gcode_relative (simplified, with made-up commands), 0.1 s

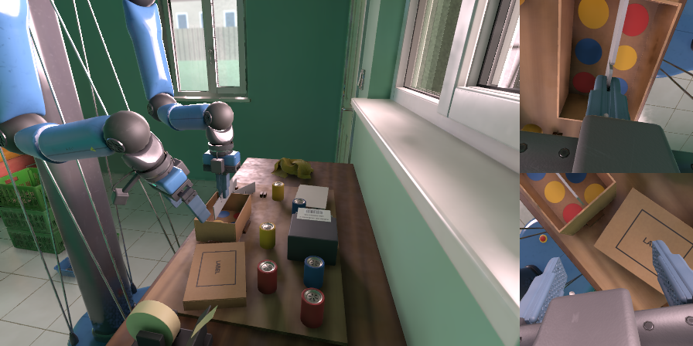R 370 -174 969, 24 40 -88, 86 -51 0, 94. L 392 0 923, 0 -2 -100, -100 1 0, 2. Base. Camera 643 -684 1282, -19 90 -38, 98 20 -1

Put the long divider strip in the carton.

T2 G91 G1 X0.2 Y-1.1 Z-2.7 A0.0 B0.0 C0.0 S0.0
